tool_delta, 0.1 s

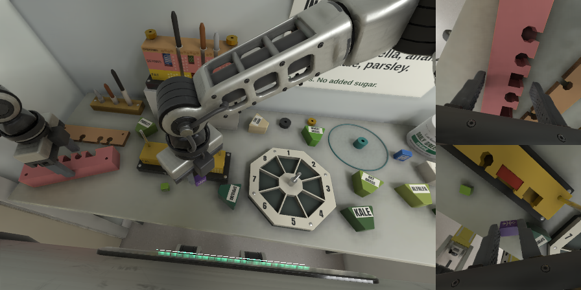R -47 387 174, 0 100 0, 74 0 68, 27. L -385 434 234, 0 100 0, -24 0 97, 67. Base. Head 5 57. Camera 480, 0 84 54, 100 0 0

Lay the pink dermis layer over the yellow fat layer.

R515522488500500547473 L500500506500500501500
